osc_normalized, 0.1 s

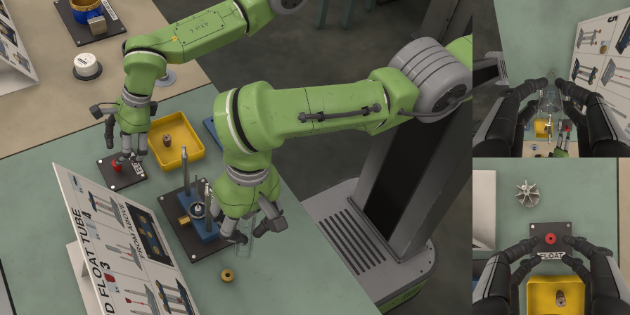R 684 -199 67, 34 0 -94, 0 -100 0, 34, tips 18 -25 147, 18 25 146, -18 25 147, -18 -25 146. L 598 191 262, -1 0 -100, 100 0 -1, 10, tips 18 13 146, 18 -13 146, -18 -12 147, -18 11 146. Base. Camera 819 531 962, -31 -53 -79, -88 48 2

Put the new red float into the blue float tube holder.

[0.004, 0.000, -0.054, 0.000, 0.000, 0.000, 0.56, 0.000, -0.022, 0.006, 0.000, 0.035, 0.012, 0.000, 0.035, 0.012, 0.000, -0.035, 0.012, 0.000, 0.000, 0.000, 0.000, 0.000, 0.000, 1.00, 0.000, 0.000, 0.000, 0.000, 0.000, 0.000, 0.000, 0.000, 0.000, 0.000, 0.000, 0.000, 0.000, 0.000, 0.000]
